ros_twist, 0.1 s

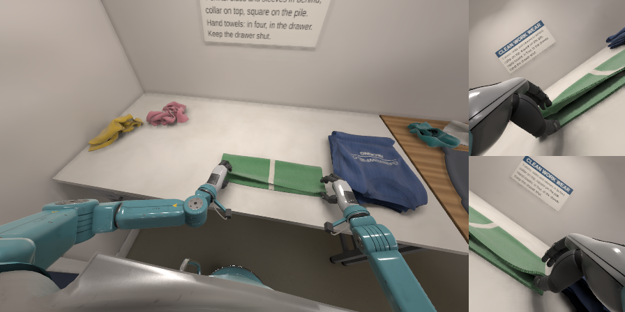R 480 -273 855, 57 16 -81, 82 -1 57, 32, tips 15 23 124, 21 71 125, 4 71 125. L 470 101 854, 56 -18 -81, -82 1 -57, 34, tips 15 -23 124, 21 -70 125, 4 -74 125. Base. Head 10 50. Camera 132 13 1393, 63 11 -77, 18 -98 0

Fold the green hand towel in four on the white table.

right_twist: {linear: {x: 0.000, y: 0.000, z: 0.000}, angular: {x: 0.00, y: 0.00, z: 0.00}}
right_gripper: {position: 0.032}
right_thumb: {thumb_x: 0.000, thumb_y: 0.000, thumb_z: 0.000}
right_index: {index_x: 0.000, index_y: 0.000, index_z: 0.000}
right_middle: {middle_x: 0.000, middle_y: 0.000, middle_z: 0.000}
left_twist: {linear: {x: 0.000, y: 0.000, z: 0.009}, angular: {x: 0.00, y: 0.00, z: 0.00}}
left_gripper: {position: 0.033}
left_thumb: {thumb_x: 0.000, thumb_y: 0.000, thumb_z: 0.000}
left_index: {index_x: 0.000, index_y: 0.000, index_z: 0.000}
left_middle: {middle_x: 0.000, middle_y: 0.000, middle_z: 0.000}
cmd_vel: {linear: {x: 0.000, y: 0.000}, angular: {z: 0.00}}
head: {pan: 0.00, tilt: 0.00}
